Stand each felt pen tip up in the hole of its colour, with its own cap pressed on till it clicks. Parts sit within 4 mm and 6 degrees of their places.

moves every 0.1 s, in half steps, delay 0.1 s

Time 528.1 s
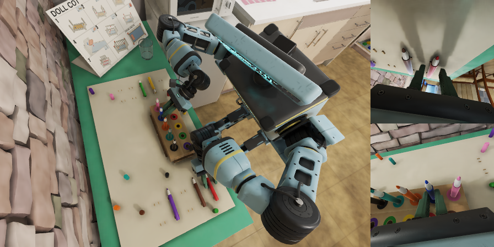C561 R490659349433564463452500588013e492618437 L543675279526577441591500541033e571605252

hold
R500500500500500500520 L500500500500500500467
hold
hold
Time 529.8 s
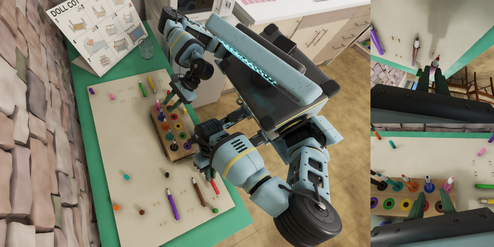C561 R496652356444577470438485577033e494611441 L540664284518586452585511552013e576600250

R513512571548464483500 L457456582527470546500e502478513
R505518575551464483500 L455456588528468547500e495492509
R495520577552464481500 L455454588528466547500e486506507
R485520574552462481500 L452460588530466549500e477516509
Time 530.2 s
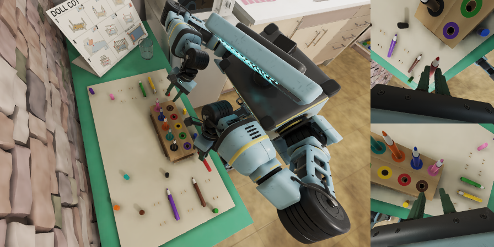C561 R498655371460591489418470549033e497609450 L531654302495596472563525574013e577595253

R475518570552462481500 L451466589530468549500e473512516
R468516569552464481500 L449474591528468547500e465514523
R463514568552464481500 L448480592528468547500e459512533
R454512561552462481500e498498490 L447488594530466549500e460498545
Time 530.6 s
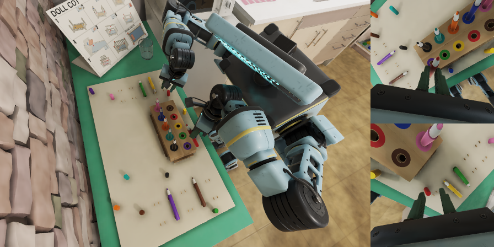C561 R492659387473595516405471512033e497611454 L520647322465593487533525591013e570598257

R449512551551462483500e498482480 L448492592530466549500
R444510542550464484500e496480468 L452496588527470546500
R443510533547466485500e497474463 L457500579524472543500
R450514526540470487500e495482462 L463508563522476537500
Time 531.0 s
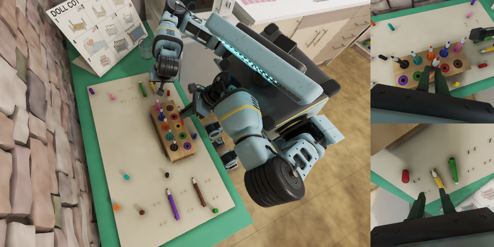C561 R481662398477586545404486477033e497608451 L509645342437577493502512599013e561597269

R460516519532476490500e493496468 L473510545516482527500
R475516511521484494500e495498478 L484512525509488518500
R489512504510492498500e499496486 L494512510505494510500
L500508503
